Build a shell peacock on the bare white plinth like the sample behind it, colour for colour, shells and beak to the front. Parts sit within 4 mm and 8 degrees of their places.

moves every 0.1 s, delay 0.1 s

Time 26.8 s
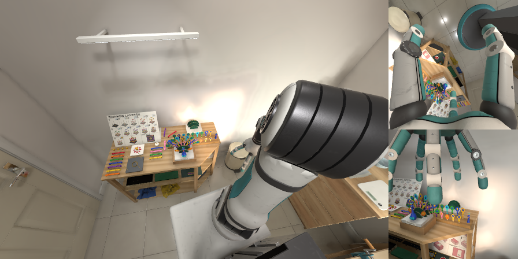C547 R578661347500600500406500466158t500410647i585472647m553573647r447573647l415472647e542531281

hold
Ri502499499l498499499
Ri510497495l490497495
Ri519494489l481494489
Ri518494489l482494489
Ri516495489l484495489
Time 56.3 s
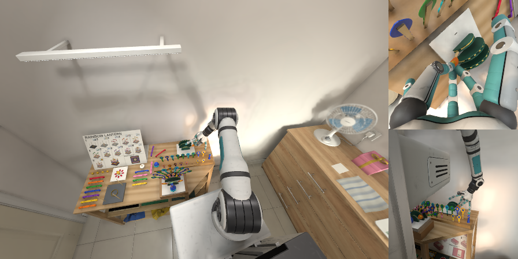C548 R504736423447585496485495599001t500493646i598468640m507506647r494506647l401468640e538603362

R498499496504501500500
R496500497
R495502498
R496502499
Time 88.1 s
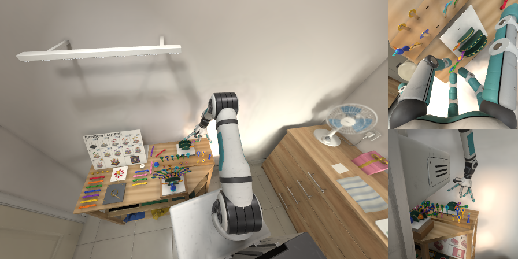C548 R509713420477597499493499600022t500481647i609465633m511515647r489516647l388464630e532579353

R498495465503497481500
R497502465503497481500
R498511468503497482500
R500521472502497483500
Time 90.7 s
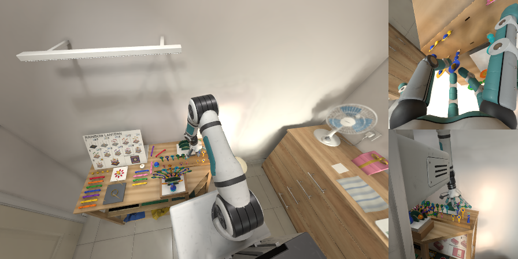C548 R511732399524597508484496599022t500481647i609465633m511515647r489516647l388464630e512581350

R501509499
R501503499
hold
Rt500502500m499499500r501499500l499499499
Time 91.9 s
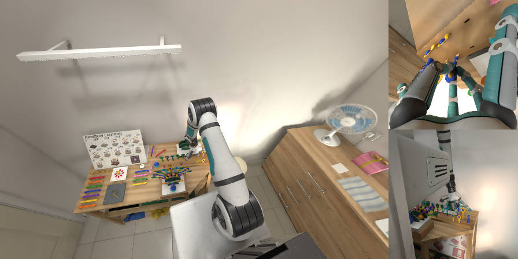C548 R511737399524597508484496599004t500492647i609465633m507509648r493508648l387463629e512585352

Rt500503498m497497498r505495500
Rt500505496i501500499m495494493r505495494l502501502
Ri499500501l505502504
Rt500504497i498501502m496496495r504498494l506502505
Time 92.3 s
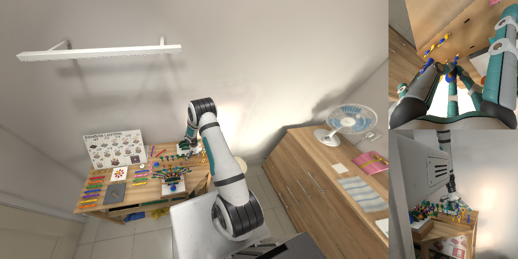C548 R511737399524597508484496599002t500493647i608465633m506507648r493507649l388464630e512585352

R501497499t500503498m497497497r503498497l505502504
R501489499m497496497l506502504
R501479499500500501500r504497497l505502504
R503469503499499505500
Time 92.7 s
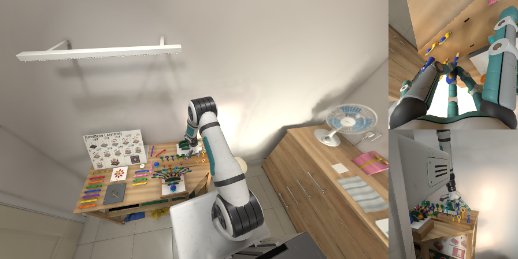C548 R511734399524597508484496599002t500493646i607466635m506508647r493508648l396466636e512584351

R505464509498499509500
R509463518497500513500
R511466525497500516500
R512472530497500517500
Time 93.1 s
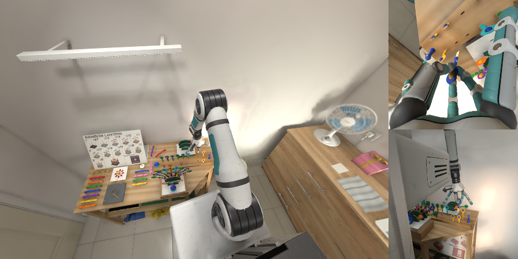C547 R513720405509599505484496599002t500493646i607466635m506508647r493508647l398467638e519573348

R512479531496499517500
R511485532496499518500
R509490533497499518500
R509495533498499518500
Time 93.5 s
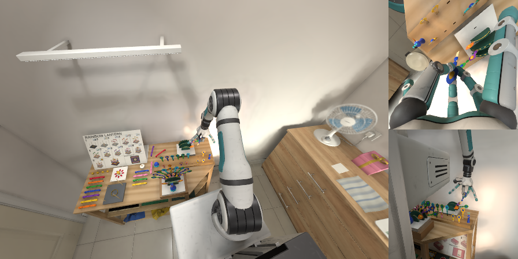C548 R516712418484599499484498599002t500493646i607466635m506508647r493508647l398467638e531573350

R508501533498499518500
R505509532497500517500
R502516529497500516500i499500501m496496497l501500501
R497523523498499515500t500504498r504496497l502500501
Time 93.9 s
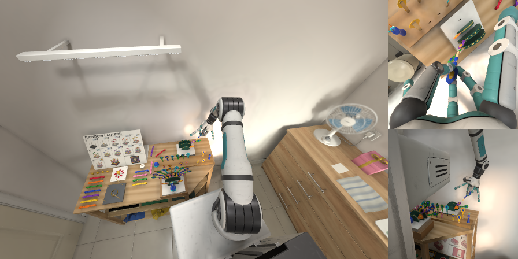C548 R517715433458590494484499599002t500493646i607466635m506508647r493508647l398467638e542592359

R493528516498500515500i498500501
R489528509499500512500i498500501
R489524503499500509500l502501501
R488517500500500506500t500503499i496501502r504497498
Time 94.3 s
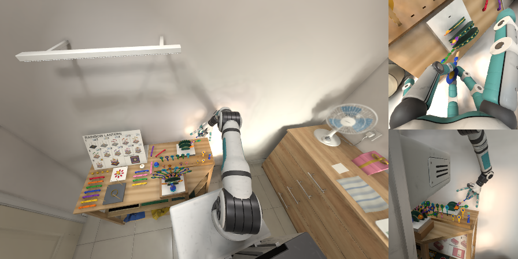C548 R514725438444582491483499599002t500493646i604466636m506508647r493508647l400467639e544610362

R490513498500500505500m497497498l500501500
R494506499i497501502l498499499
Rt500503498
R500499499l498499499
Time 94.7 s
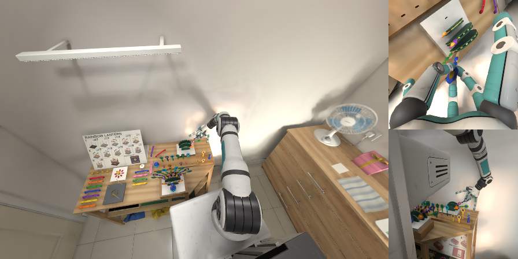C548 R510729438439579490483499598002t500493647i601467638m506508647r493508647l400468639e544618363

hold
Ri501500500
hold
hold
Ri501500499
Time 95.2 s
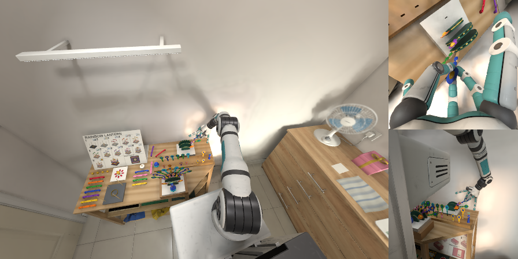C548 R510730438439579490483499599002t500493646i602467638m506508647r493508647l399467639e544618363

hold
R500498499
R499498499i499500500
Ri499500500
hold
